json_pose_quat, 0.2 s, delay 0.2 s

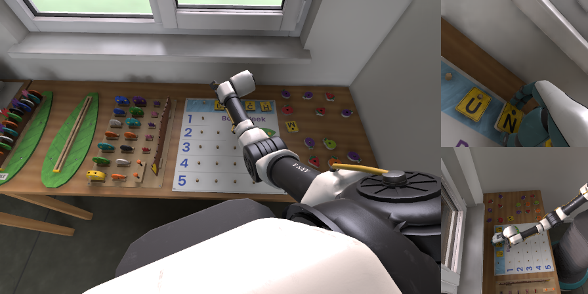R 619 -316 803, -1 0 -100, 92 -39 -1, 48, tips 15 14 124, 23 77 125, 6 77 125, -11 42 56, -22 42 51. Base. Camera 58 -27 1497, 46 -18 -87, -36 -93 0
{"arm": {"position": [0.619, -0.316, 0.803], "rotation": [0.001, -0.833, -0.554, 0.006], "gripper": 0.048, "thumb": [0.015, 0.014, 0.124], "index": [0.023, 0.077, 0.125], "middle": [0.006, 0.077, 0.125], "ring": [-0.011, 0.042, 0.056], "little": [-0.022, 0.042, 0.051]}, "base": [0.000, 0.000, 0.000]}

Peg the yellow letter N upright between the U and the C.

{"arm": {"position": [0.618, -0.314, 0.797], "rotation": [-0.002, -0.833, -0.554, 0.003], "gripper": 0.033, "thumb": [0.016, 0.030, 0.122], "index": [0.023, 0.068, 0.124], "middle": [0.006, 0.068, 0.123], "ring": [-0.011, 0.043, 0.056]}}
